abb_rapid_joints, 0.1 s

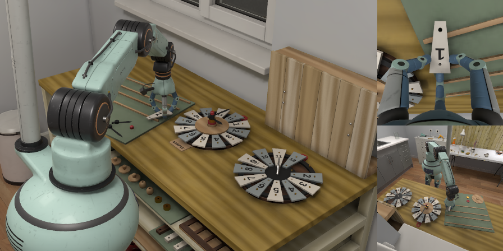R joints -38 72 49 -4 55 -18, 522 424 26, 0 0 -100, 53 85 0, 39, tips 0 -28 146, 23 14 146, -24 13 146. Torso joints 318. Base. Camera -429 -983 974, 52 68 -51, 80 -61 0
MoveAbsJ [-38.4,72.3,48.8,-3.6,55.4,-17.5], vmax, fine, tool0;
g_MoveTo 39.0;
Set_thumb [0.0,-27.9,145.8];
Set_index [23.5,14.0,145.9];
Set_middle [-23.8,13.3,145.6];
Set_torso [317.6];
Set_base [0.0,0.0,0.0];

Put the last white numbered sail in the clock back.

MoveAbsJ [-38.4,70.7,49.9,-3.6,56.0,-17.5], vmax, fine, tool0;
g_MoveTo 24.4;
Set_thumb [0.0,-17.9,142.4];
Set_index [10.6,6.5,140.6];
Set_middle [-12.7,7.0,141.0];
Set_base [0.0,0.1,0.0];
